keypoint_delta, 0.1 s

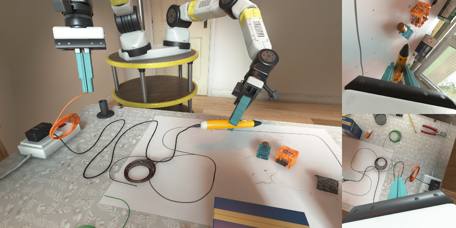R -221 162 480, 2 96 -28, -96 -6 -27, 1. L 170 299 503, -54 51 -67, 2 -79 -62, 31. Camera 368, -2 46 89, 100 4 0

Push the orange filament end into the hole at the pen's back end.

R523498508493497492500499501 L500500500499525519501476480
